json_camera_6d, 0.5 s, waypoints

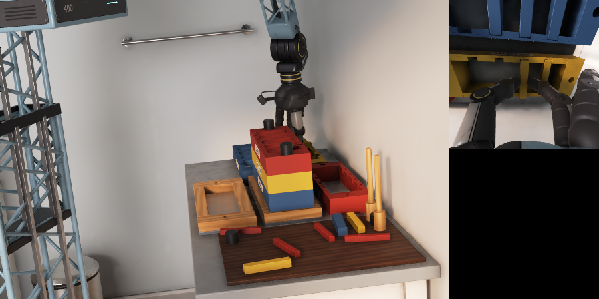R 209 -25 2019, 11 95 30, -11 -29 95, 12, tips 0 -19 176, 30 114 166, 0 17 178, -30 115 165. Base. Camera 537, -9 -97 -24
{"arm": {"position": [0.209, -0.025, 2.019], "rotation": [-0.989, 0.132, -0.070, -0.106, -0.290, 0.951], "gripper": 0.012, "thumb": [0.000, -0.019, 0.176], "index": [0.030, 0.114, 0.166], "middle": [0.000, 0.017, 0.178], "ring": [-0.030, 0.115, 0.165]}, "base": [0.000, 0.000, 0.000]}

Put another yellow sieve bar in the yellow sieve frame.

{"arm": {"position": [0.210, -0.013, 2.021], "rotation": [-0.989, 0.127, -0.071, -0.105, -0.283, 0.953], "gripper": 0.000, "thumb": [0.000, -0.016, 0.175], "index": [0.030, 0.117, 0.163], "middle": [0.000, 0.013, 0.177], "ring": [-0.030, 0.115, 0.165]}, "base": [0.000, 0.000, 0.000]}
